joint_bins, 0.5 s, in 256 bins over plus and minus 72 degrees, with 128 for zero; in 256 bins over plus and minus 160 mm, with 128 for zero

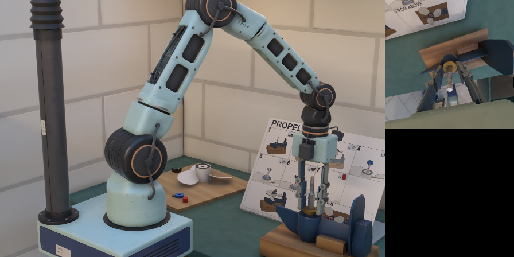R joints 19 26 -10 108 6 47 -32, 440 -212 150, -1 0 -100, -1 -100 0, 39. Torso joints 383. Base. Camera -878 -900 744, 75 61 -26, 63 -78 0

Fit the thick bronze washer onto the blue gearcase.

128 128 128 128 128 127 128 100 128 128 128 128
